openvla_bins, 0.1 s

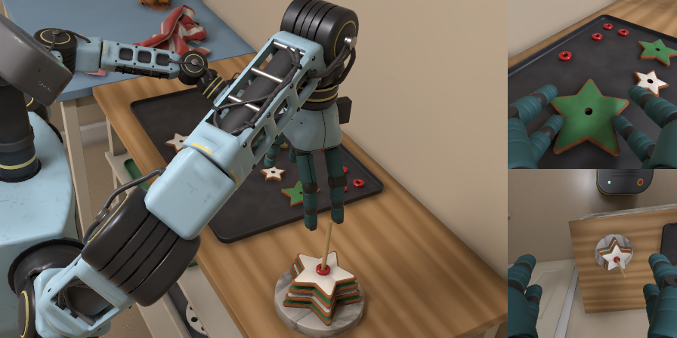R 64 21 866, -4 79 61, -37 -58 73, 112, tips 19 -66 131, 19 66 131, -19 66 131, -19 -66 131. L 22 -89 1537, 75 66 6, -41 54 -73, 71, tips 19 44 130, 19 -44 131, -19 -40 131, -19 30 131. Base. Camera 912, 4 -79 -61

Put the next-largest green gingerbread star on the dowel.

128 128 128 128 128 128 255 128 128 128 128 128 128 128 128 128 128 128 128 129 114 116 128 126 127 164 128 128 128 128 128 128 128 128 128 128 128 128 128 128 128
